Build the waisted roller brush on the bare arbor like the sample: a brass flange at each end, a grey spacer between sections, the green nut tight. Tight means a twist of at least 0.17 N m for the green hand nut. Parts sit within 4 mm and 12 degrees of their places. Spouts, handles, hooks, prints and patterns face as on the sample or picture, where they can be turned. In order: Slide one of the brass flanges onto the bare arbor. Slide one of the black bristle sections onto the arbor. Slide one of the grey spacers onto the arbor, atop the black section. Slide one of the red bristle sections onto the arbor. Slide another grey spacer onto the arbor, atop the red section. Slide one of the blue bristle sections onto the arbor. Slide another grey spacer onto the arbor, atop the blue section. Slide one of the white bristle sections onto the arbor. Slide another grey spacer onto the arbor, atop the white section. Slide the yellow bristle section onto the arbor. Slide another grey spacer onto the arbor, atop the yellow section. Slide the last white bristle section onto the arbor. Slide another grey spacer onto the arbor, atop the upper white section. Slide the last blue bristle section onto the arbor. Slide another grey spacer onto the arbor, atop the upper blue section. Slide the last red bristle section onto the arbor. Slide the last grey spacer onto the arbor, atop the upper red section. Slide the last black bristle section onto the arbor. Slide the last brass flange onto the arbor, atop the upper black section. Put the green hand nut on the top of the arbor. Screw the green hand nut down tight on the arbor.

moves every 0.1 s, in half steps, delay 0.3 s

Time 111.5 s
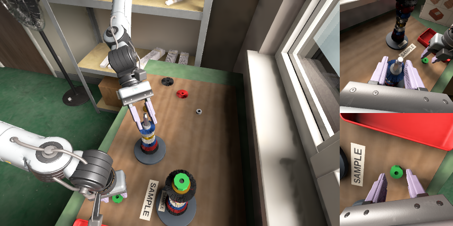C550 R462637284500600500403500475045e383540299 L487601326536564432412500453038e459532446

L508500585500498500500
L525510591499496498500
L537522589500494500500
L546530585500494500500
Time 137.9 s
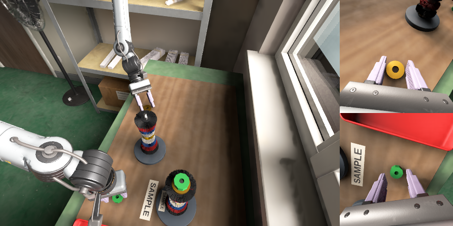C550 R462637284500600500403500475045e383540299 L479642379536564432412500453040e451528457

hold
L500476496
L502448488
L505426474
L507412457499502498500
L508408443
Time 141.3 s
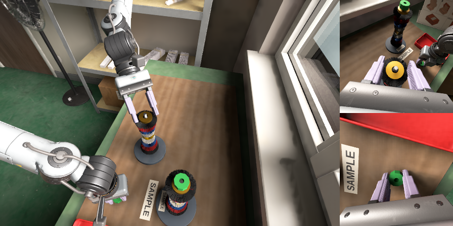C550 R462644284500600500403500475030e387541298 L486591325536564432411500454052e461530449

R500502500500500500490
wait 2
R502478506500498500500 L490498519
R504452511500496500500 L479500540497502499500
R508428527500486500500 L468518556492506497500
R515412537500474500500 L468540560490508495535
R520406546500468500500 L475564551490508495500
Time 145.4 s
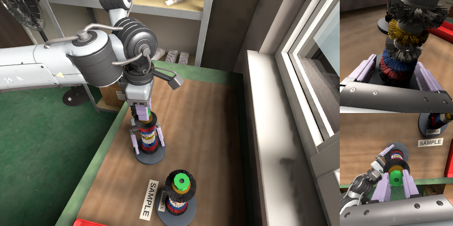C550 R485588328500600500491500400030e399540307 L486638324531545416406500466087e454539419

R498508501500612500500
R498508501500612500500
R499508503500612500500
R499508503500612500500
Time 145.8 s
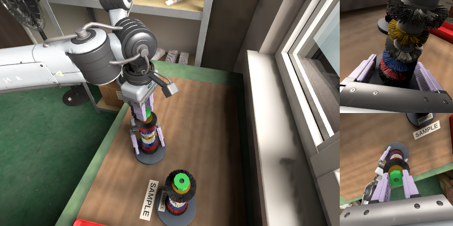C550 R485588328500600500449500414030e398540305 L486638324531545416406500466087e454539419

R499508503500612500500
R499508503500612500500
R499508503500614500500e517498478
R499508503500614500500
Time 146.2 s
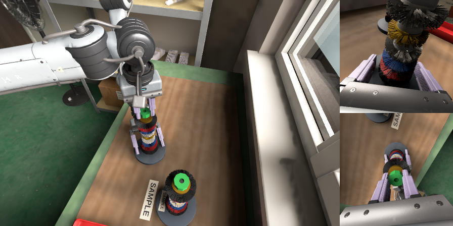C550 R485588328500600500402500480030e399541301 L486638324531545416406500466087e454539419

R501508502500612500500 L495522515
R501508502500612500500
R501508502500614500500
R501508502500614500500
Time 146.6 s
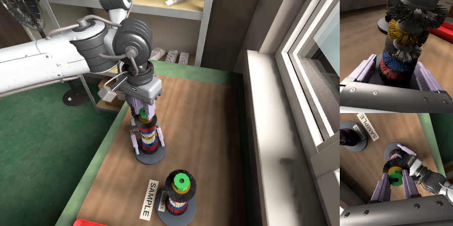C550 R485589328500600500419500559030e401540297 L486638324531545416406500466087e454539419

R501508502500612500500
R501508502502612499500
R501508502502614499500
R501508502500612500500
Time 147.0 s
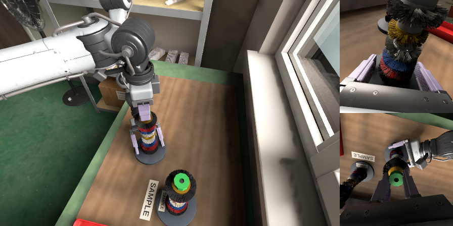C550 R485589328500600499490501600030e406540294 L486638324531545416406500466087e454539419

R500508500500612500500
R500508500502612499500e510498503
R500508500500614500500e500500506
R500508500500612500500e497502508
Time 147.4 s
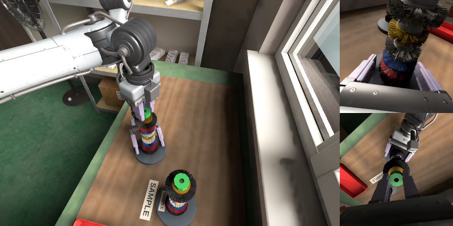C550 R485589328500600500567501574030e411538292 L486638324531545416406500466087e454539419

R500508500499612498500e496502506
R500508500499614498500e498502505
R500508500500614500500e498502505
R500508500500612500500e498502505
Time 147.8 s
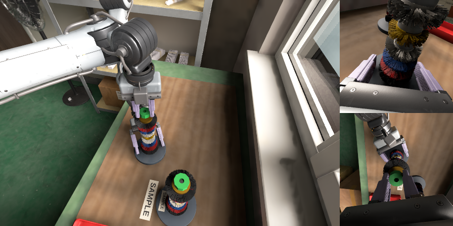C550 R485589328500600500600500500029e413538292 L486638324531545416406500466087e454539419

R500508500500614500500e496500506
R498508501500614500515e496500506
R498508501498612501500e498500505
R498508501500604500500e505498502
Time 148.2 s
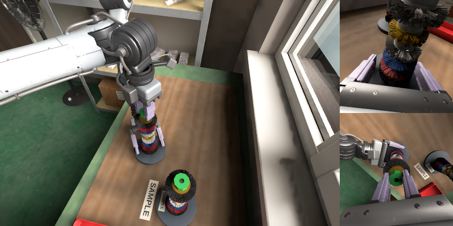C550 R485589328500600500567500426029e413538291 L486638324531545416406500466087e454539419

R498506501500566500500e507498502
R498500501500524500500
hold
hold
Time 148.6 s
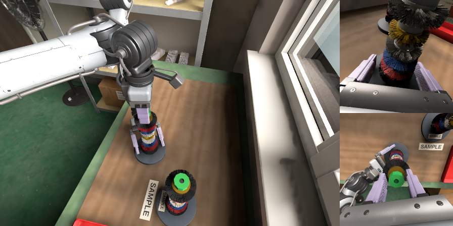C550 R485590328500600500496500400044e414538292 L487638325531545416406500466087e454539419

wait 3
R496502501
R494502502
hold
hold
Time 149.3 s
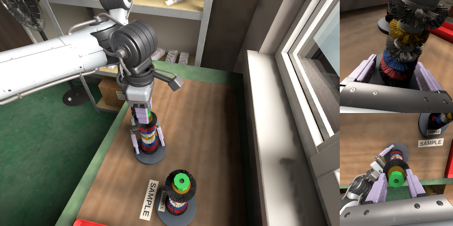C550 R485589328500600500491500400044e414538292 L487638325531546416406500466087e454539419

hold
R498502501500454500500
R498502501500406500500
R497500503501390502500
R499500503500390500500
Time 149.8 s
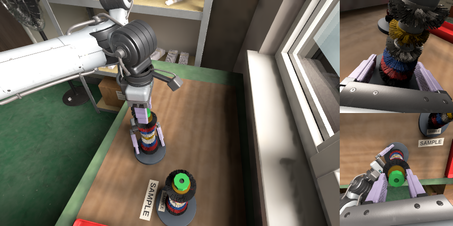C550 R485590328500600500491500400044e414538291 L487638325531545416406500466087e454539419

R498500501500392500500
R496502501500392500500
R498500501502390499500
R498500501500390500500
